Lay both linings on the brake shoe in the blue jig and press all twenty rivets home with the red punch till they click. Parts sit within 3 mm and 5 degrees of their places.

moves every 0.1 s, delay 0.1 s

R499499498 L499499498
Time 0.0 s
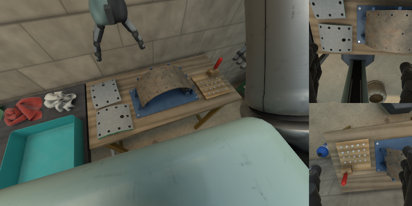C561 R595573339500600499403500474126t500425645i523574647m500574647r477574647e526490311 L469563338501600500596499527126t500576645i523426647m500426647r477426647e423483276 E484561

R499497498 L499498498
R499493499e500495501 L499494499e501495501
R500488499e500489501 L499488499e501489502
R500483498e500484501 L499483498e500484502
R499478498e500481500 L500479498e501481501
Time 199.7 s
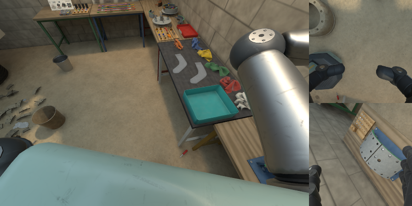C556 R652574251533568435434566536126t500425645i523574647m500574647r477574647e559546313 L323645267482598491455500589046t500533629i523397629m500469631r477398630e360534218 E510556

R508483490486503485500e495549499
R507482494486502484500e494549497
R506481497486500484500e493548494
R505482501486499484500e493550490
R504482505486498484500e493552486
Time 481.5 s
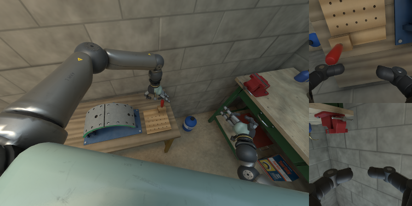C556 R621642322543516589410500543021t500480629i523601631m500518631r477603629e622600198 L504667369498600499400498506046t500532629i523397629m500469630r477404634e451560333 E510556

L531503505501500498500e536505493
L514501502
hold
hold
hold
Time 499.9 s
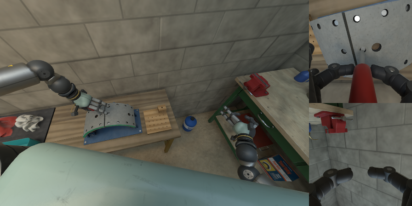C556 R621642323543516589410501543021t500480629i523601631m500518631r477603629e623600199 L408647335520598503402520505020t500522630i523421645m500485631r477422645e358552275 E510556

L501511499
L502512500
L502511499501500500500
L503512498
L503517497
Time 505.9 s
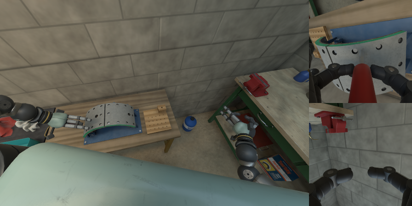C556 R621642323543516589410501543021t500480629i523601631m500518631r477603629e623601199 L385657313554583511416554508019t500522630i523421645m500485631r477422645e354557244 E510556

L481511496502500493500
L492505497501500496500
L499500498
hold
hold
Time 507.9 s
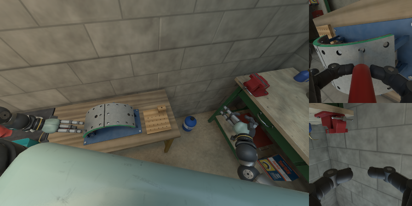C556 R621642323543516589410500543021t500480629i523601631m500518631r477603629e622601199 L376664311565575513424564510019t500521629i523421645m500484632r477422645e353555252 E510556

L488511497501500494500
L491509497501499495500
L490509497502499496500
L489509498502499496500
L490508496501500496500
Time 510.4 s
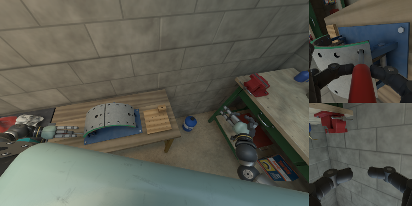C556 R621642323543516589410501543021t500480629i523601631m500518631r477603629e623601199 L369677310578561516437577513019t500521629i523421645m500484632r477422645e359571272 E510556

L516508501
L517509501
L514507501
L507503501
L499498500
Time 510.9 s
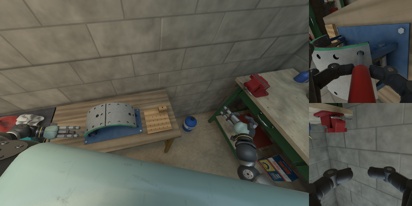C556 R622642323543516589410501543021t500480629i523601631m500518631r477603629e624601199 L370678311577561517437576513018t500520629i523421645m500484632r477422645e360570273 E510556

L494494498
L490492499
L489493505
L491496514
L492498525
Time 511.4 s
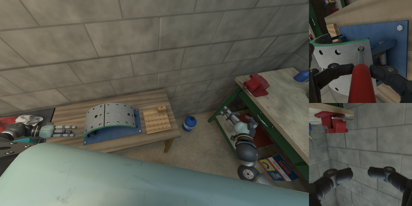C556 R621642323543516589410501543021t500480629i523601631m500518631r477603629e623600199 L365675313578561516437577513019t500521629i523421645m500484632r477422645e359573271 E510556

L492499532
L494500528
L498499519
L499499509
hold
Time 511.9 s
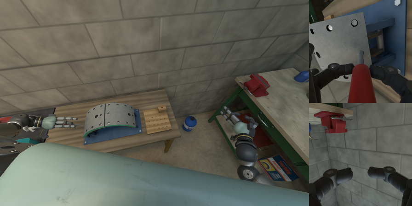C556 R621642323543516589410501543021t500480629i523601631m500518631r477603629e623600198 L362675326578561516438577513019t500521629i523421645m500484632r477422645e363581274 E510556

hold
hold
L505501501
L509504503500500501500
L511505503
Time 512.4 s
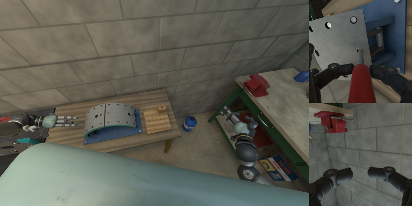C556 R621642323543516589410501543021t500480629i523601631m500518631r477603629e623601199 L363676327578561516437577513019t500521629i523421645m500484632r477422645e364581275 E510556

L511505501
L513506500
L517508501
L516508501
L514507501
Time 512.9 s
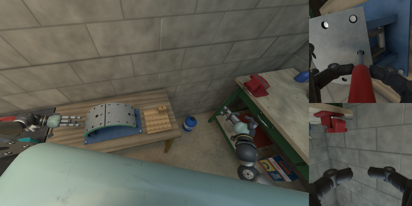C556 R622642323543516589410501543021t500480629i523601631m500518631r477603629e623601200 L367678328577562517436576513018t500520629i523421645m500484632r477422645e365580277 E510556

L507503500
L499498498
L494495497
L490492498
L489493506e505510501
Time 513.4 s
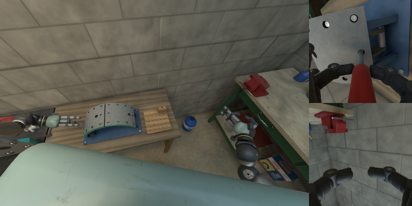C556 R621642323543516589410501543021t500480629i523601631m500518631r477603629e623600198 L364676327578561516437577513019t500521629i523421645m500484632r477422645e363580275 E510556

L490496515
L492498526
L492498533
L496499529
L499498520
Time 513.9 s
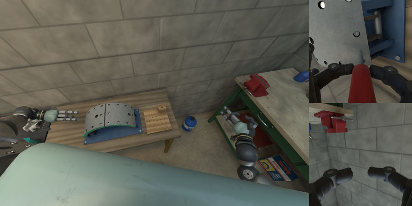C556 R621642323543516589410501543021t500480629i523601631m500518631r477603629e623601199 L359675339578561516437577513019t500521629i523421645m500484632r477422645e376594285 E510556

L500497510
L500497503
hold
hold
L503502499
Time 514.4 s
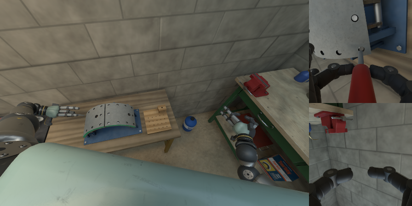C556 R621642323543516589410501543021t500480629i523601631m500518631r477603629e623600199 L358675343577561516437576513019t500521629i523421645m500484632r477422645e378595289 E510556

L505505500
L506504500e500499501
L505502499e495494499
L506503499e491490497
L509504500e490489496
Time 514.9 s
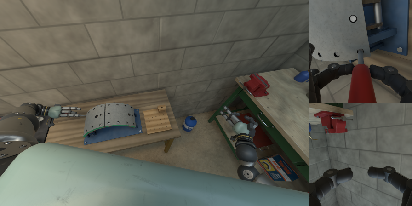C556 R621642323543516589410501543021t500480629i523601631m500518631r477603629e622601198 L360678343577561515437576513019t500521629i523421645m500484632r477422645e377593288 E510556

L512505501e489488496
L517508502e492491497
L517508502e497496499
L514507501e502501501
L507503500e506507503
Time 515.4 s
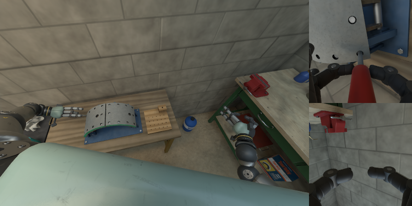C556 R622642323543516589410501543021t500480629i523601631m500518631r477603629e624601200 L363678344577562517436576513018t500520629i523421645m500484632r477422645e374589288 E510556

L499498500e512514506
L494494499e513515507
L492490498e505502505
L495486498500500501500e485475497
L501484498500500502500
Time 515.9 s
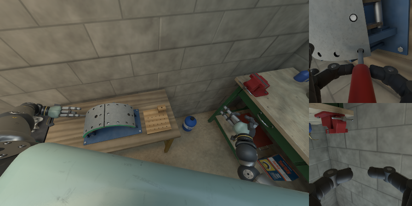C556 R621642323543516589410501543021t500480629i523601631m500518631r477603629e622600198 L359676343577562515437576513019t500521629i523421645m500484632r477422645e373588288 E510556

L505483498500500503500
L508483499500500503500
L511482502499500503500
L513482503499500503500
L514482502500500503500
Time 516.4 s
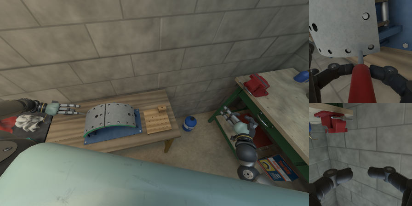C556 R621642323543516589410501543021t500480629i523601631m500518631r477603629e623601199 L363668344574565515433573512019t500521629i523421645m500484632r477422645e364567284 E510556

L514482501500500503500
L513482501499500503500e496480495
L513481502499500503500
L522478504499500504500
L538473507499500507500
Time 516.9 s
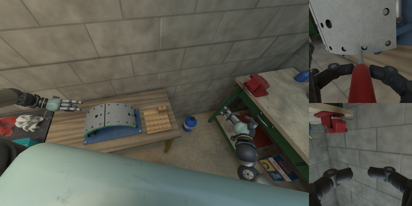C556 R621642323543516589410501543021t500480629i523601631m500518631r477603629e623601199 L371659345570570515429570510019t500521629i523421645m500484632r477422645e360556279 E510556

L551470508498501509500
L559472509498501510500
L564479510498501510500
L567487511498500510500e503497512
L568494512498500510500e509496524
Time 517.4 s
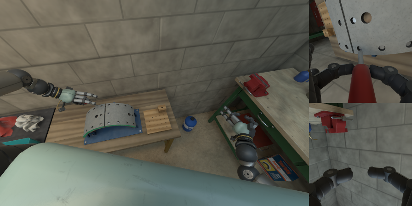C556 R621642323543516589410501543021t500480629i523601631m500518631r477603629e623601199 L400647350558581512418557509019t500521629i523421645m500484632r477422645e358552275 E510556

L568501511497500510500e514497536
L568505511498500509500e519496544
L567508511499500509500
L567511511499500509500
L565516510498500509500
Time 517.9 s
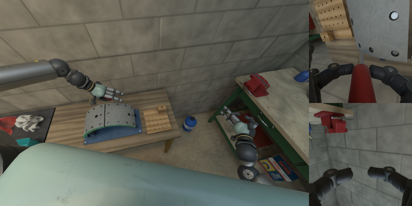C556 R621642323543516589410501543021t500480629i523601631m500518631r477603629e622601198 L437650357542591508409541507019t500521629i523421645m500484632r477422645e370551299 E510556

L565518510498500509500e551502558
L563520511498500509500e559505554
L562521511499500510500e566507548
L563523510499500510500e574510543
L563525510499500510500e580513535
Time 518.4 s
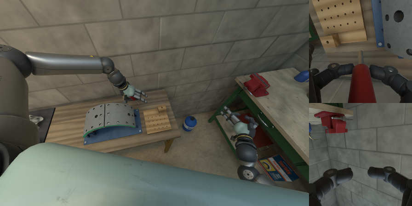C556 R621642322543516589410501543021t500480629i523601631m500518631r477603629e622600198 L471661363525597504403525506019t500521629i523421645m500484632r477422645e404554326 E510556

L562526511499500510500
L559526511499500510500
L555524509498500510500
L549522508499500510500
L539520506500500508500
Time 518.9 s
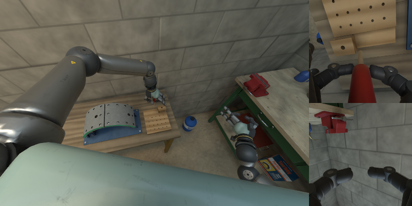C556 R621642322543516589410500543021t500480629i523601631m500518631r477603629e622600198 L502677368506600500400506505019t500521629i523421645m500484632r477422645e450566332 E510556

L527517504500500506500
L514511503
L504504501
hold
hold
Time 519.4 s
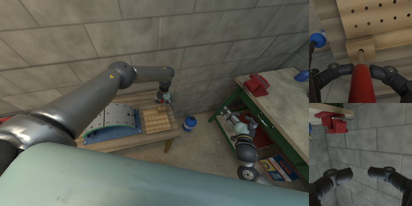C556 R620642322543516589410500543021t500480629i523601631m500518631r477603629e621601198 L512684370499600499400499505019t500521629i523421645m500484632r477422645e466572327 E510556

hold
hold
hold
L498498498
hold
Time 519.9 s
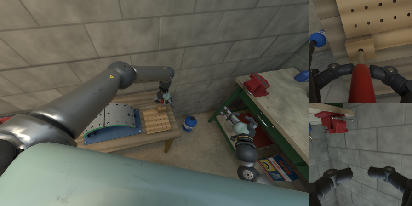C556 R621642322543516589410500543021t500480629i523601631m500518631r477603629e621600198 L512684370499600500400499505019t500521629i523421645m500484632r477422645e466572327 E510556

hold
hold
hold
L499499499
L499501499
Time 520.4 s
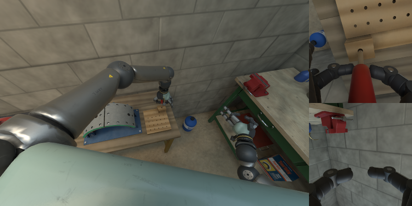C556 R621642322543516589410500543021t500480629i523601631m500518631r477603629e622600198 L512684370499600500400499505019t500521629i523421645m500484632r477422645e466572327 E510556

L499503499
L499504500
L499504500
L499504500
L498504501
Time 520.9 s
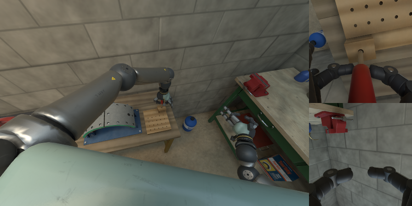C556 R621642322543516589410500543021t500480629i523601631m500518631r477603629e622600198 L512687371499600500400499505019t500521629i523421645m500484632r477422645e468574326 E510556

L498504500
L499504500
L499503499
hold
hold
